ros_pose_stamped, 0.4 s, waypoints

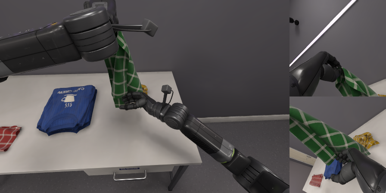R 453 63 1080, 1 99 -14, 98 -3 -20, 50, tips 15 14 125, 21 79 125, 4 79 126, -13 79 122, -28 82 109. L 527 73 1347, 74 6 -67, -67 -6 -74, 0, tips 16 -43 122, 21 -56 125, 4 -54 124, -13 -51 121, -28 -54 109. Base. Head -3 45. Camera 74 -4 1485, 71 -4 -70, -5 -100 0
right_pose: {position: {x: 0.4530, y: 0.0627, z: 1.0796}, orientation: {x: -0.587, y: -0.473, z: -0.416, w: 0.509}}
right_gripper: {position: 0.0496}
right_thumb: {thumb_x: 0.0148, thumb_y: 0.0145, thumb_z: 0.1249}
right_index: {index_x: 0.0211, index_y: 0.0792, index_z: 0.1254}
right_middle: {middle_x: 0.0039, middle_y: 0.0790, middle_z: 0.1256}
right_ring: {ring_x: -0.0127, ring_y: 0.0794, ring_z: 0.1218}
right_little: {little_x: -0.0280, little_y: 0.0818, little_z: 0.1090}
left_pose: {position: {x: 0.5267, y: 0.0726, z: 1.3470}, orientation: {x: -0.673, y: 0.618, z: -0.277, w: 0.297}}
left_gripper: {position: 0.0000}
left_thumb: {thumb_x: 0.0159, thumb_y: -0.0434, thumb_z: 0.1219}
left_index: {index_x: 0.0213, index_y: -0.0563, index_z: 0.1248}
left_middle: {middle_x: 0.0038, middle_y: -0.0539, middle_z: 0.1236}
left_ring: {ring_x: -0.0128, ring_y: -0.0514, ring_z: 0.1211}
left_little: {little_x: -0.0280, little_y: -0.0537, little_z: 0.1094}
base: {forward: 0.0000, left: 0.0000, turn_left: 0.000}
head: {pan: -0.051, tilt: 0.780}

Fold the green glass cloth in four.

right_pose: {position: {x: 0.4518, y: 0.0602, z: 1.0997}, orientation: {x: -0.587, y: -0.473, z: -0.415, w: 0.509}}
right_gripper: {position: 0.0498}
right_thumb: {thumb_x: 0.0149, thumb_y: 0.0149, thumb_z: 0.1248}
right_index: {index_x: 0.0211, index_y: 0.0789, index_z: 0.1254}
right_middle: {middle_x: 0.0039, middle_y: 0.0785, middle_z: 0.1256}
right_ring: {ring_x: -0.0126, ring_y: 0.0796, ring_z: 0.1219}
right_little: {little_x: -0.0279, little_y: 0.0816, little_z: 0.1092}
left_pose: {position: {x: 0.5265, y: 0.0727, z: 1.3471}, orientation: {x: -0.673, y: 0.618, z: -0.277, w: 0.297}}
left_thumb: {thumb_x: 0.0163, thumb_y: -0.0510, thumb_z: 0.1190}
left_index: {index_x: 0.0207, index_y: -0.0486, index_z: 0.1218}
left_middle: {middle_x: 0.0038, middle_y: -0.0535, middle_z: 0.1234}
left_ring: {ring_x: -0.0128, ring_y: -0.0513, ring_z: 0.1211}
left_little: {little_x: -0.0279, little_y: -0.0537, little_z: 0.1094}
